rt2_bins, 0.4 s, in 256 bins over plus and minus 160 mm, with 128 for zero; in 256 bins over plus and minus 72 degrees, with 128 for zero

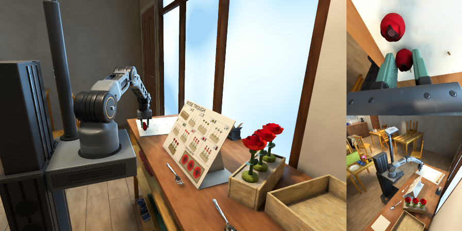R 339 526 45, 0 0 -100, 98 -17 0, 28. Base. Camera 86 -757 500, 32 90 -28, 94 -34 0

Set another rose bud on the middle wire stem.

0 130 122 152 128 128 128 255 128 128 128
